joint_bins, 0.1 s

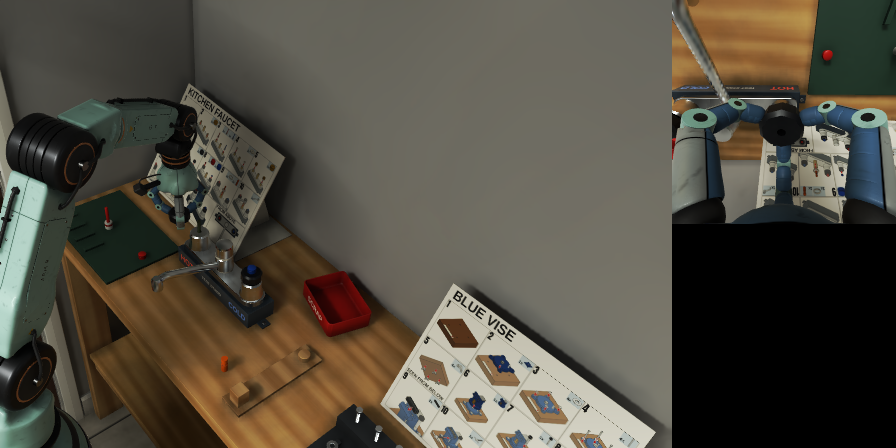R joints -23 13 94 -4 65 -34, 436 185 169, 0 0 -100, 52 85 0, 41, tips 0 -31 134, 23 13 132, -24 13 131. Torso joints 254. Base. Camera -189 -810 1125, 59 50 -63, 71 -70 11

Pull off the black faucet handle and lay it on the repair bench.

124 123 143 127 118 133 47 128 128 128 128 128 128 128 128 128 128 128 128 128
